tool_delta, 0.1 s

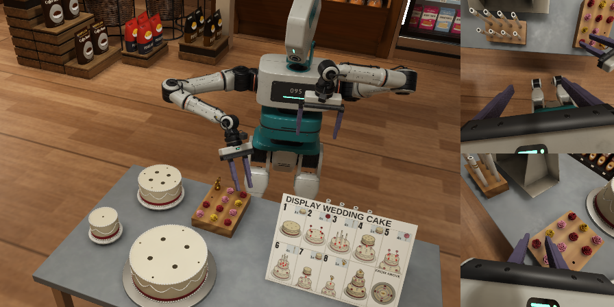R 97 1086 1284, 25 79 -56, -92 1 -40, 42. L 363 874 1359, 0 100 0, -99 0 13, 128. Base. Camera 1979, 2 59 81, 100 -4 0

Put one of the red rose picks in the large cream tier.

R500499500500501500500 L500500500
